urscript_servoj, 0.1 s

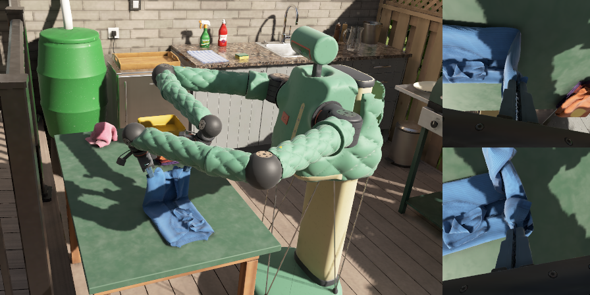R joints 95 25 -95 122 -107 100 94, 637 18 974, 34 -21 -92, 0 -97 23, 2. L joints 93 29 -94 89 -64 87 -125, 791 25 977, -34 -21 -92, 0 -97 22, 4. Torso joints 625. Base. Camera 1231 1522 1856, -40 -81 -44, -91 41 7
servoj([1.6573, 0.4325, -1.6638, 2.1262, -1.8664, 1.7433, 1.6382]) # right
rq_move(250) # right
servoj([1.6255, 0.5148, -1.6440, 1.5452, -1.1232, 1.5188, -2.1763]) # left
rq_move(247) # left
set_torso([0.625])
set_base([0.000, 0.000, 0.0000])

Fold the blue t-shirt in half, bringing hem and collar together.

servoj([1.6738, 0.3448, -1.6835, 2.0731, -1.8405, 1.7550, 1.6676]) # right
rq_move(245) # right
servoj([1.6195, 0.5813, -1.6395, 1.5738, -1.1135, 1.5166, -2.2192]) # left
rq_move(255) # left
set_base([0.000, 0.000, -0.0001])
